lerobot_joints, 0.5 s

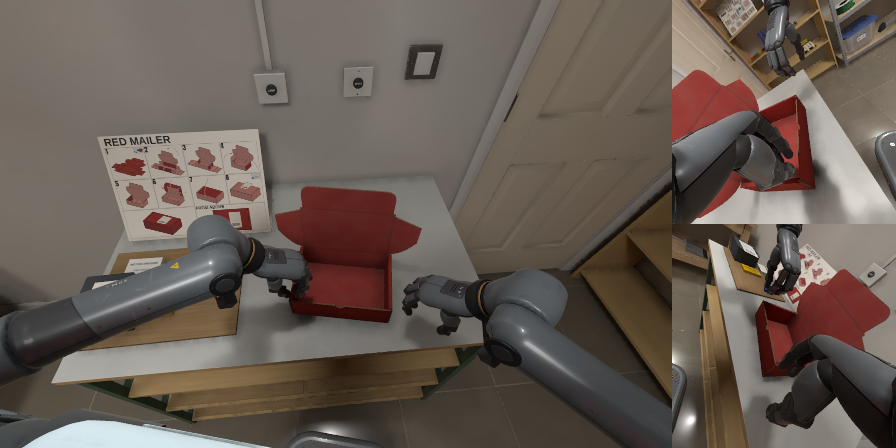R joints -2 59 -34 137 45 -55 -1, 391 -133 937, -1 0 -100, 56 83 0, 52, tips 16 13 123, 27 81 125, 6 81 125, -16 81 121. L joints 4 64 -34 133 59 -52 -13, 408 149 937, -1 0 -100, -44 90 0, 5, tips 17 -36 123, 24 -58 125, 6 -57 124, -14 -58 121. Torso joints 765. Base. Head 9 50. Camera 126 12 1516, 64 10 -76, 15 -99 0
{"right_j1.pos": -2.1, "right_j2.pos": 58.9, "right_j3.pos": -34.2, "right_j4.pos": 137.1, "right_j5.pos": 44.9, "right_j6.pos": -55.0, "right_j7.pos": -1.1, "right_grip.pos": 54, "right_thumb_x.pos": 16.4, "right_thumb_y.pos": 12.6, "right_thumb_z.pos": 123.4, "right_index_x.pos": 26.6, "right_index_y.pos": 80.9, "right_index_z.pos": 124.7, "right_middle_x.pos": 5.6, "right_middle_y.pos": 81.1, "right_middle_z.pos": 124.7, "right_ring_x.pos": -15.7, "right_ring_y.pos": 81.2, "right_ring_z.pos": 120.9, "left_j1.pos": 4.2, "left_j2.pos": 64.1, "left_j3.pos": -34.4, "left_j4.pos": 133.2, "left_j5.pos": 59.5, "left_j6.pos": -52.3, "left_j7.pos": -12.7, "left_grip.pos": 5, "left_thumb_x.pos": 16.9, "left_thumb_y.pos": -36.0, "left_thumb_z.pos": 123.3, "left_index_x.pos": 24.5, "left_index_y.pos": -57.7, "left_index_z.pos": 124.5, "left_middle_x.pos": 5.6, "left_middle_y.pos": -57.5, "left_middle_z.pos": 124.2, "left_ring_x.pos": -13.6, "left_ring_y.pos": -58.2, "left_ring_z.pos": 121.1, "t1.pos": 765.0, "forward.pos": 0.0, "left.pos": 0.0, "turn_left.pos": 0.0, "pan.pos": 8.5, "tilt.pos": 49.9}

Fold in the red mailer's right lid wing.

{"right_j1.pos": -4.1, "right_j2.pos": 58.1, "right_j3.pos": -25.1, "right_j4.pos": 130.5, "right_j5.pos": 64.2, "right_j6.pos": -48.2, "right_j7.pos": -0.3, "right_grip.pos": 54, "right_thumb_x.pos": 16.5, "right_thumb_y.pos": 13.0, "right_thumb_z.pos": 123.4, "right_index_x.pos": 26.2, "right_index_y.pos": 80.4, "right_index_z.pos": 124.8, "right_middle_x.pos": 5.6, "right_middle_y.pos": 80.4, "right_middle_z.pos": 124.7, "right_ring_x.pos": -15.3, "right_ring_y.pos": 80.7, "right_ring_z.pos": 120.9, "left_j1.pos": 8.6, "left_j2.pos": 58.0, "left_j3.pos": -38.5, "left_j4.pos": 129.7, "left_j5.pos": 54.0, "left_j6.pos": -54.6, "left_j7.pos": -8.6, "left_grip.pos": 6, "left_thumb_x.pos": 16.8, "left_thumb_y.pos": -35.6, "left_thumb_z.pos": 123.1, "left_index_x.pos": 24.4, "left_index_y.pos": -58.2, "left_index_z.pos": 124.5, "left_middle_x.pos": 5.6, "left_middle_y.pos": -57.7, "left_middle_z.pos": 124.3, "left_ring_x.pos": -14.0, "left_ring_y.pos": -59.0, "left_ring_z.pos": 121.1, "t1.pos": 764.9, "forward.pos": -0.1, "left.pos": 0.0, "turn_left.pos": 0.0, "pan.pos": 8.4, "tilt.pos": 49.9}
